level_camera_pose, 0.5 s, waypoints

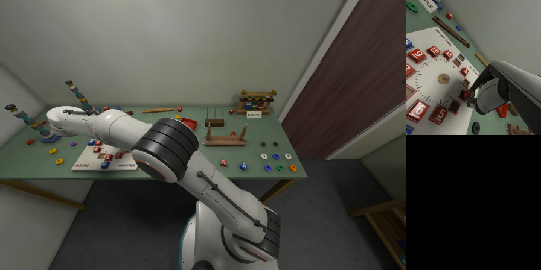R -387 564 448, 27 96 -1, 0 1 100, 9, tips 22 45 176, 22 87 178, 10 64 89, -14 60 80, -31 59 72. Base. Head 0 50. Camera 1409, 0 77 64, 100 0 0
R403641362527596499500501600009t500500500i500500500m500500500r500500500l500500500 B500500500 E500500

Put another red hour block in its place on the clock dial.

R403644362526597499499501600000t501514496i502486495l501500500 E501500
